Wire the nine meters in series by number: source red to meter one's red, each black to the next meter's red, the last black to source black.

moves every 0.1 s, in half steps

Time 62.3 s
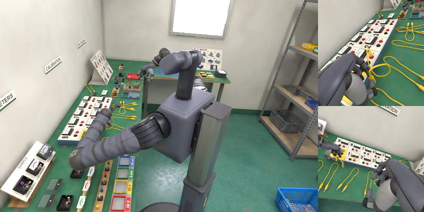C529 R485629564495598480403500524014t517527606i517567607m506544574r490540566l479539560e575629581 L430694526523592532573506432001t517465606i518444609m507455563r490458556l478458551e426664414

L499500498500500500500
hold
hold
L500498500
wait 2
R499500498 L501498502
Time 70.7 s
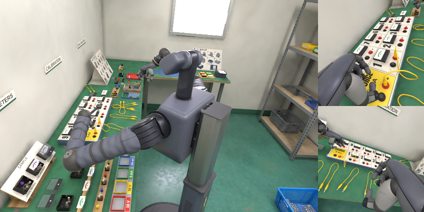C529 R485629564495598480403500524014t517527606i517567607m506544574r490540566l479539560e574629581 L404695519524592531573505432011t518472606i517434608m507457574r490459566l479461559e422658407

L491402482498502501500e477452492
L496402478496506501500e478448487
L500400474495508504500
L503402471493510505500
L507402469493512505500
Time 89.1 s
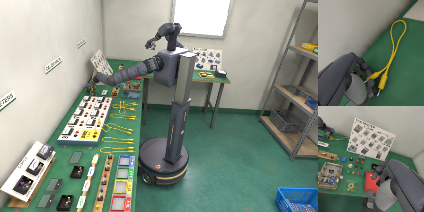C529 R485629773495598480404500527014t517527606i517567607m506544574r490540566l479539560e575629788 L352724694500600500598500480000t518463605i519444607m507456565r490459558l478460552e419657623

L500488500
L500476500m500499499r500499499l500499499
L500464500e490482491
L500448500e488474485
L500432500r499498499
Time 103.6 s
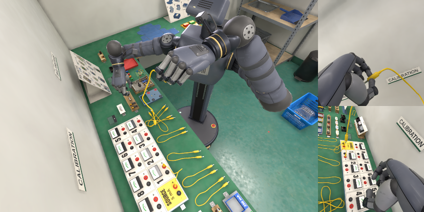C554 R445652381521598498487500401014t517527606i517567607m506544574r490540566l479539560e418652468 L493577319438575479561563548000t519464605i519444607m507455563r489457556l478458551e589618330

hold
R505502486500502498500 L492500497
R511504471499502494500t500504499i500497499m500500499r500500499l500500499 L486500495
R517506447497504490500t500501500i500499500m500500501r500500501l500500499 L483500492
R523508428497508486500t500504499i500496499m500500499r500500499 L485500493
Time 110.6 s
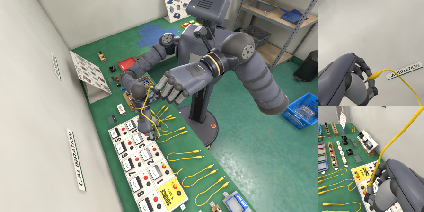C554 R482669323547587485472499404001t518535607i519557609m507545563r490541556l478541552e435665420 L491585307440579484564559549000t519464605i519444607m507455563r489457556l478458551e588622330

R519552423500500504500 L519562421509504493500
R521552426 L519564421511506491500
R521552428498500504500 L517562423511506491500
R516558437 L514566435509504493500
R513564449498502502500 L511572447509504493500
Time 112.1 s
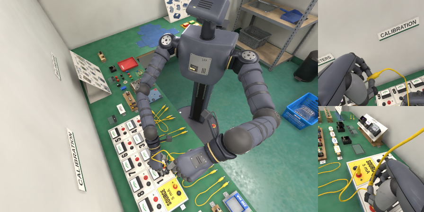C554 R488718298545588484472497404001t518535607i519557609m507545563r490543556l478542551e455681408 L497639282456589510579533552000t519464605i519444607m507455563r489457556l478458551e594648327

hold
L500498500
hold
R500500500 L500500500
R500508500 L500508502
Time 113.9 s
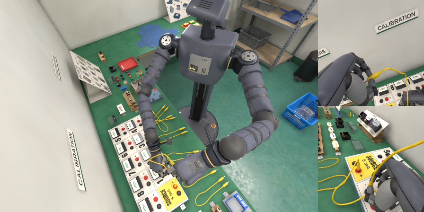C554 R488725298544589484472497404001t518535607i519557609m507545563r490543556l478542551e457684408 L497651282456589510579533552000t519464605i519444607m507455563r489457556l478458551e596655327

R500508502
R502508500
R500506500
R500506500
R500508500
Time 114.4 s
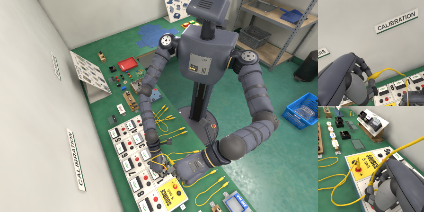C554 R488727298544588484472497404001t518535607i519557609m507545563r490543556l478542551e458685408 L497651282456589510579533552000t519464605i519444607m507455563r489457556l478458551e596655327

R500508502
R502508502
R500506502
R502508502
R500508502
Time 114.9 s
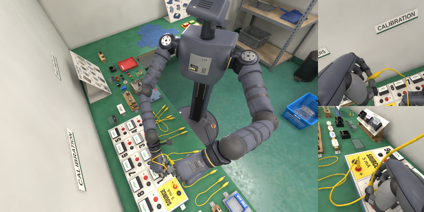C554 R488728298544588484472496404001t518535607i519557609m507545563r490543556l478542551e458685408 L497651282456589510579533552000t519464605i519444607m507455563r489457556l478458551e596655327

R500510502
R500508502
R502508502
R502508502
R500510502
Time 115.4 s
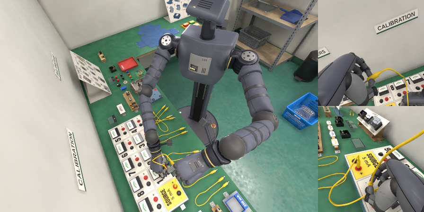C554 R488729298544588484472496404001t518535607i519557609m507545563r490543556l478542551e458686408 L497651283456589510579533552000t519464605i519444607m507455563r489457556l478458551e596655327

hold
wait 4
R500512502
R500516502
R500518502
R502520502
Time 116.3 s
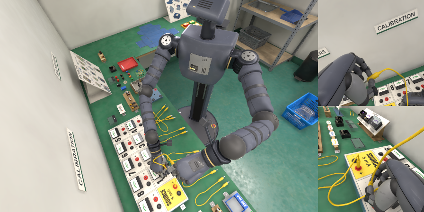C554 R488730298544588484472496404001t518535606i519557609m507545563r490543556l478542551e459686408 L497651283456589510579533552000t519464605i519444607m507455563r489457556l478458551e596655327

R502520502
R500518502
R500518504
R502522504
R502524502
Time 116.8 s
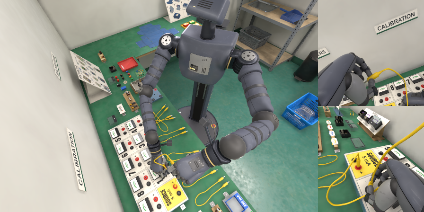C554 R488731298544588483472496404001t518535606i519557608m507545563r490543556l478542551e459686408 L497651283456589510579533552000t519464605i519444607m507455563r489457556l478458551e596655327

hold
R502526504
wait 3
R502516502
R502506502t503523487i505477485
R502504502t502515498i502485497m500500502r500499502l500499501
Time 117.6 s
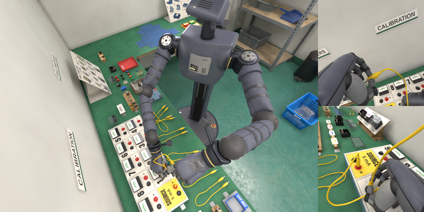C554 R488731298544589484472496404001t518535607i519557609m507545563r490543556l478542551e459686408 L497651282456589510579533552000t519464605i519444607m507455563r489457556l478458551e596655327

R502504502t500492514i498510514m500499507r500499504l500499503
R502504504t497475517i497528516m500499509r501497507l501497506
R502504502t496468514i497537512r500498508l501498507
R492494499t498465505m500500505
R482484504t499476500i500511500
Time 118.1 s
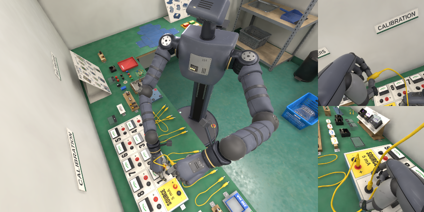C554 R487730298544589485472497404052t515501625i515592626m507543573r490540565l479539559e458686408 L497651282456589510579533552000t519464605i519444607m507455563r489457556l478458551e596655327

R473466510496496504500t500494500l500500501
R469448511493490505500t500504500i500499500r500500501
R471428509489482509500t500508500
R477414506487476513500
R485412507485472515500
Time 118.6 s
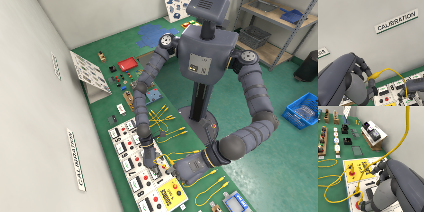C554 R480713300539591482487487402050t515502624i515592626m507543574r490540566l478539559e450681411 L497651282456589510579533552000t519464605i519444607m507455563r489457556l478458551e596655327

R487418507485474515500
R491436505489478511500
R496454502491482509500e486474497
R500468500493486507500
R500476500493488505500 Li505519483
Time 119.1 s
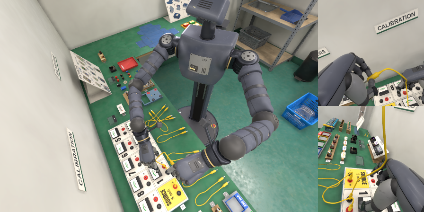C554 R478699301533592480506477403050t515502624i515592626m507543574r490540566l478539559e446674412 L497651282456589510579533552000t519464605i519444607m507455563r489457556l478458551e596655327

R500478500493488505500
R500478502493488505500
R502478502493488505500
R502478500493488505500
R500478500493488505500
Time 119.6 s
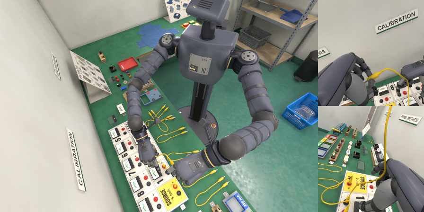C554 R478694301531593478518472406050t515502624i515592626m507543574r490540566l478539559e445672411 L497651282456589510579533552000t519464605i519444607m507455563r489457556l478458551e596655327

R500478500493488505500
R500478502493490505500
R502476502493488507500t500501499i500498498
R499474508493486507500t501507494i500490487 L500500502
R501470514491484509500t501512485i501488483 L500502504500500498500
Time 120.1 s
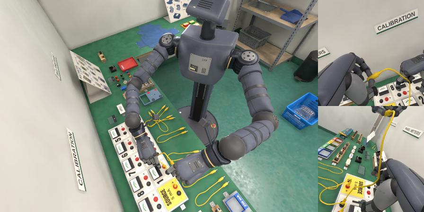C554 R478687302528593476530468410041t516507621i515583619m507543574r490540566l478539559e444670411 L497651283456589510579533552000t519464605i519444607m507455563r489457556l478458551e596655327

R498466528487480511500t500511484i501490485 L497506510502502498500
R496460540485474513500t500510488i501491493 L495508516504504498500
R496456550485470515500t501511495i501490498 L492514525508506497500
R495454552484470517500t501510498i501489499 L489518531510508495500
R495454552484470517500t502509499i501495499 L487522533510510495500
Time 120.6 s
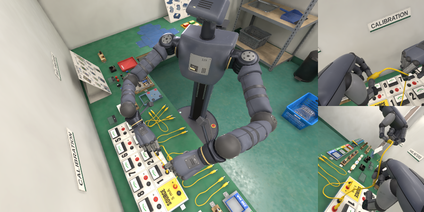C554 R477676313521592468556462426016t517524607i517568608m507543574r490540566l478539559e438669417 L495655289460590518583527549000t519464605i519444607m507455563r489457556l478458551e595656328

R495454552485468515500t500502500i500499500 L487524533510510495500
R495452552483468515500t500500499i501495498m500500499r500500499l501500499 L487522533510510495500
R495450552483470515500t499497500i500498500m499500500r500501500l501500500 L489520535510510495500
R498446550481470514500t500502500e480480520 L489520535510510495500
R500438550479468514500t501506498i502491495m500500499r500500499 L491516537509508495500
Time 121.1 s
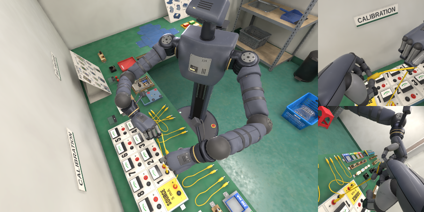C554 R476670323517591463577464447015t517525606i517568610m506543574r490541566l479539559e433667423 L492661296466589530588519544000t519464606i519444607m507455563r489457556l478458551e592659328

R504440543477468514500t501502500i501498497m500500501r500499500 L492514539509508495500
R507454535477468512500t500501500 L494514540509508495500
R512462519477466510500t500499501m500500501r500500501 L490518539510510495500
R515468511477466510500 L488518539510510495500
R514500501481468514500 L488520539510508495500
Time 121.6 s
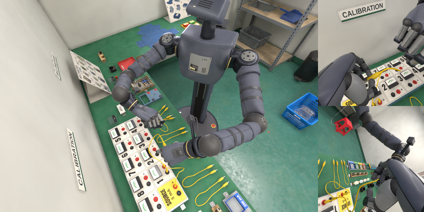C554 R478661329517586452593470478011t517528606i518566607m506543574r490540566l479539559e433664421 L489666307473588540592511538000t519464605i519444607m507455563r489457556l478458551e588661329

R513510491483468515500 L487524531510508495500
R515510487485468515500 L487526529512510495500
R515508489483470515500 L489524531512510495500e490506503
R514504495482470517500 L491520535510510495500
R512502497482470517500 L489516533509508495500
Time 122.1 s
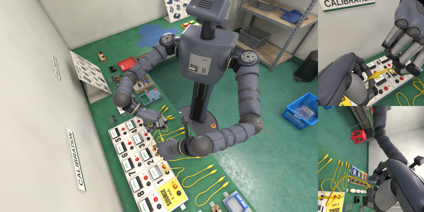C554 R481663326520580444598482510011t517528606i518566607m506543574r490540566l479539559e437664416 L486672316481584551595503530000t519464605i519444607m507455563r489457556l478458551e585663330

R514504495484470517500 L489516529508508497500
R510506495487474515500 L490514521506506497500
R509504495489480511500 L495508512
R504502498491486507500 L497504506
R502500500
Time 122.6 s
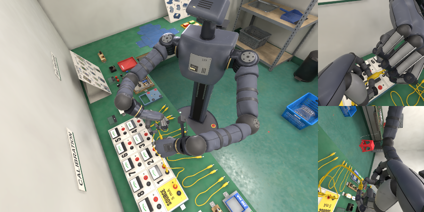C554 R484664325524576439595496532011t517528606i518566607m506543574r490540566l479539559e440662411 L485675321485582555596500526000t519464605i519444607m507455563r489457556l478458551e582665331

hold
hold
hold
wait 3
R502506496498500500500
R503514492496500500500
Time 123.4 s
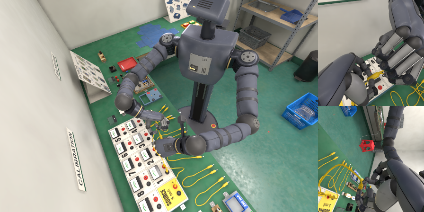C554 R484664324524575439595496532011t517528606i518566607m506543574r490540566l479539559e440662411 L484675321485582555596500527000t519464605i519444607m507455563r489457556l478458551e582665331

R503522488494500497500
R503528486494502497500
R503528488494502499500
R503524494496500500500
R500516500
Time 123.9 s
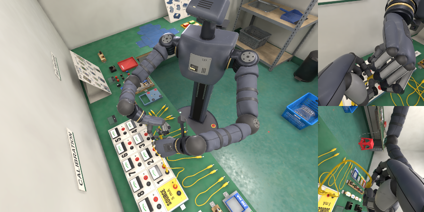C554 R485671321525572435595497532011t517528606i518566607m506543574r490540566l479539559e442667412 L484675321485582555596500527000t519464605i519444607m507455563r489457556l478458551e582665331

R500510502
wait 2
R500500500
hold
Rt500504500i500496500
Rt500505500
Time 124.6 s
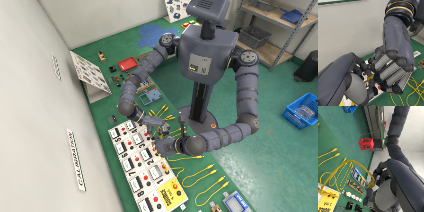C554 R485672322525572435595497532009t517530606i518564607m506543574r490540566l479539559e442668412 L484675321485582555596500527000t519464605i519444607m507455563r489457556l478458551e582665331

Ri500496500
Ri500496500
Rt500499500i500496500
Rt500496500i500495500
Ri500495500
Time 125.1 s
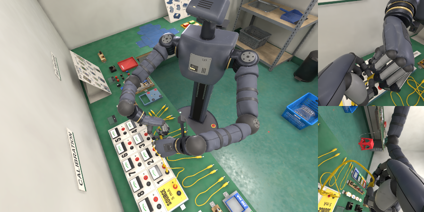C554 R485672322525572435595497532005t517531606i518558608m506543574r490540566l479539559e442668412 L484675321485582555596500527000t519464605i519444607m507455563r489457556l478458551e582665331

Ri500495500
Rt501500500i500499500
Rt501506498i501496497m500500499r500500499
Rt501514494i502489492m500500497r500500497l500501498
Rt502521489i504483487l501500497
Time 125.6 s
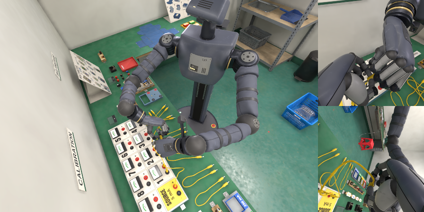C554 R485672322524572435595497532001t518534605i523555607m506543572r490540565l479539558e442668412 L484675321485582555596500526000t519464605i519445607m507455563r489457556l478458551e582665331

Rt502517491i502484489m500500497r500500497
Rt503516492i499485491m500500497r500500497l501500497 Lt501483492
Rt501513494m500500497r500500497
Rt502516492i503486492m500500497r500500497l500500498
Rt502519489i504484489m500500497r500500497l500500498
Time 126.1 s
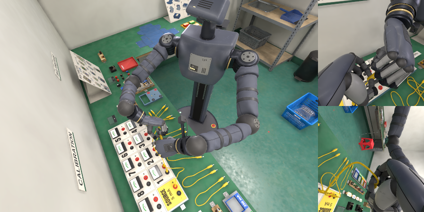C554 R485673322524572435595497532000t518539605i520549606m506544568r490540560l479539554e441668413 L485674320485582555596500527000t519464605i519444607m507455563r489457556l478458551e582664331

Rt502519488i504483488m500500497l500500498
Rt502521487i504482487m500500497r500501497l500501498
Ri504482486m500500497
Rt503521486l500501499
R500500500t503522485i505481484m500501498r500501499l500501499
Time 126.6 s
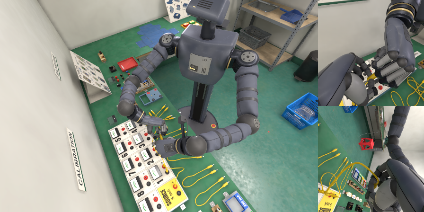C554 R485673322524572435595497532000t518539606i520549607m506544564r490541557l479540552e441668413 L485675320485582555596500527000t518464605i519444607m507455563r489457556l478458551e582664331

hold
Rr499501499l500501499
Rr499501499
hold
Rt502518488i504485488m500500501r500501501l500500501
Rt501505496i501499496m500499505r500499504l501499503
Rt499493500i498513500m500499509r500498508l501498507
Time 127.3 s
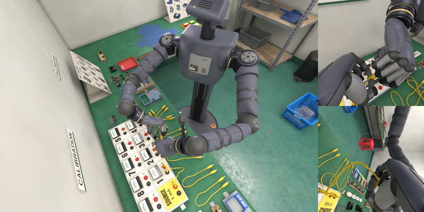C554 R484673322524572435595497532000t518540605i520550606m506544566r490541559l478541553e441668413 L485675320485582555596500527000t518464605i519444607m507455563r489457556l478458551e582664331

Rt499488502i498516501m500499506l500498505
Ri498514502m500500508l500499503
Rt499492501i498508501m500500503r500500502l500500502
Rt500498500i499502501m500500503r500500502
hold
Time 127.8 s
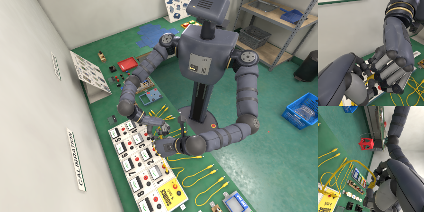C554 R485673322525572435595497532012t517528607i517566608m506543574r490540565l478539558e441668413 L484675321485582555596500527000t518464605i519444607m507455563r489457556l478458551e582665331

R502494502l501500501
R502488502
R500480504
R497476506l500500501
R497478508
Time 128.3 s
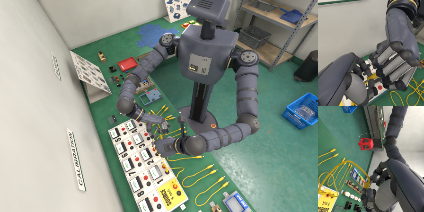C554 R484668323525572435595497532012t517528607i517566608m506543574r490540566l479539559e441667412 L484675321485582555596500527000t518464605i519444607m507455563r489457556l478458551e582665331

R497484506
R498490504
hold
hold
R503508494
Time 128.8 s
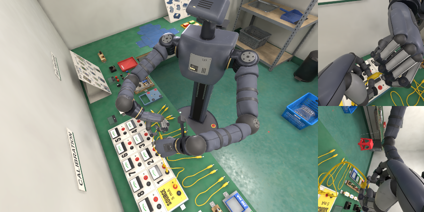C554 R484667323525572435595497532011t517528607i517566608m506543574r490540566l479539560e440666413 L484675321485582555596500527000t518464605i519444607m507455563r489457556l478458551e582665331

R505514490500502500500
R505520490
R505522492500502502500
R502518496
R500512500
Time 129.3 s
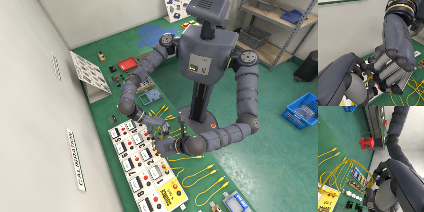C554 R485671321523572435595497531011t517528607i517566608m506543574r490540566l479539560e442668412 L484675321485582555596500527000t518464605i519444607m507455563r489457556l478458551e582665331

R500506502
hold
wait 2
Rt500505500i501494500
hold
Ri501494499
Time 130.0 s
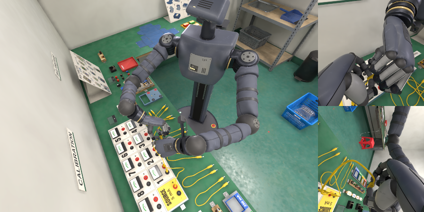C554 R485672321523572435595497531006t517531607i518562608m506543574r490540566l479539560e442668412 L484675321485582555596500527000t518464605i519444607m507455563r489457556l478458551e582665331

Ri501494499
R500500500i500495500
Rt500497499i500495500
Rt500502498i500497498
Rt501512494i502490493m500500497r500501498l500500498
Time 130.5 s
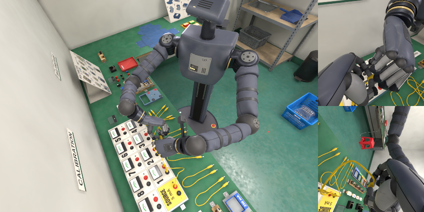C554 R485672321523572435595497531003t517531606i518556608m507543574r490540566l479539560e442668412 L484675321485582555596500527000t519464605i519444607m507455563r489457556l478458551e582665331

Rt502520489i504483487r500500497
Ri504482487m500500497l501500497
Rt502514492i503485490m500500497r500500497
Rt501509495i502489493m500500497r500500497l501501497
Rt501507496i501491494m500500497
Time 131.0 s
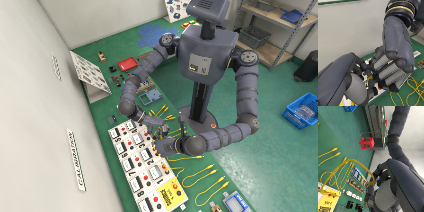C554 R485672321523572435595497531001t517534606i519557608m507543569r490540562l479540556e442668412 L484675321485582555596500526000t518464605i519444607m507455563r489457556l478458551e582665331

Rm500500497r500500497l500500498
Rm500500497l500500498
Rm500500497r500501497l500500498
Rm500500497l500501498
Rr500501498l500501498 Lt502484492i505519484
Lt500492497i502510493
Rm500501499r500501499l500501499 Lt500501500i500501500
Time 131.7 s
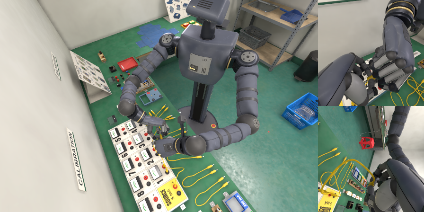C554 R485672321523572435595497531001t518534606i518557608m507544564r490541557l478541552e442668412 L484675321485582555596500526000t518464606i520444607m507455563r489457556l478458551e582665331

Lt500502500i500499500
Lt500503501i499497500
Rm500501499r500501499 Lt500504500i499496499
Lt499508500i498491499m500501503r500502502l500501502
Lt499506500m500501507r500501504l500501503
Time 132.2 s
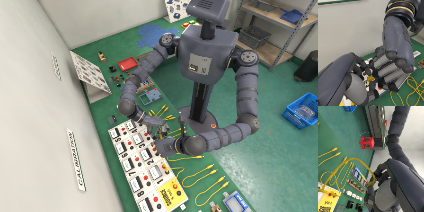C554 R485672321523572435595497531002t518534606i518557608m507545562r490542556l478542551e442668412 L484675321485582555596500526010t518471606i518437607m507456564r490458557l478459552e582665331

Li499494501m500502507r500502507l501502506
Lm500500506l501501503
Lm500500505r500501503
L502496496r500500502l500500502
L505492488r500500502
